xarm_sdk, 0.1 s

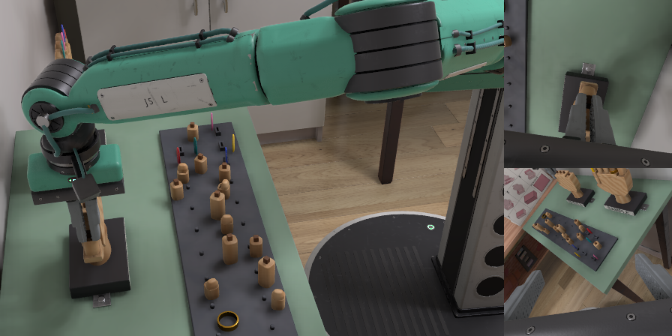R 458 -142 261, 31 77 -55, 75 -56 -36, 110. L 668 437 126, 0 0 -100, 100 10 0, 6. Base. Camera 518 1161 787, -7 -78 -62, -100 10 0
right.set_servo_cartesian([458.0, -142.3, 261.2, -146.9, -48.8, 27.1])
right.set_gripper_position(850)
left.set_servo_cartesian([668.5, 436.9, 126.3, -179.9, 0.3, 95.7])
left.set_gripper_position(46)
base.move(0.0, 0.0, 0.0)

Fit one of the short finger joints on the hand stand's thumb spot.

right.set_servo_cartesian([458.3, -142.3, 260.8, -146.9, -48.8, 27.1])
left.set_servo_cartesian([667.7, 437.2, 126.2, -179.9, 0.3, 95.7])
left.set_gripper_position(162)
base.move(0.0, 0.1, 0.0)
